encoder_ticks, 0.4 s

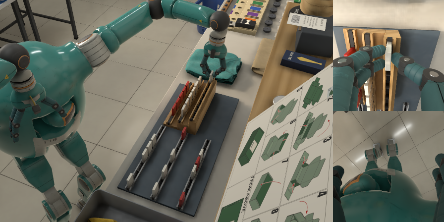R joints 143 65 -60 131 136 -96 -156, 256 -96 249, 0 -1 -100, -15 -99 1, 126, tips 0 -75 145, 12 74 147, -12 74 147. L joints 143 120 -111 93 -80 99 21, 377 580 126, -3 0 -100, 93 35 -2, 6, tips 0 12 146, 12 -12 147, -12 -11 147. Torso joints 389. Camera 992 -318 963, -50 51 -70, 72 70 0
3671,2783,1362,3535,3600,957,268,126,0,-75,145,12,74,147,-12,74,147,3680,3417,781,3106,1135,3171,2285,6,0,12,146,12,-12,147,-12,-11,147,389

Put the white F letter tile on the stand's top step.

3671,2784,1363,3536,3600,957,267,126,0,-75,145,12,74,147,-12,74,147,3684,3411,801,3099,1138,3194,2288,21,0,19,145,12,-19,146,-12,-19,147,389
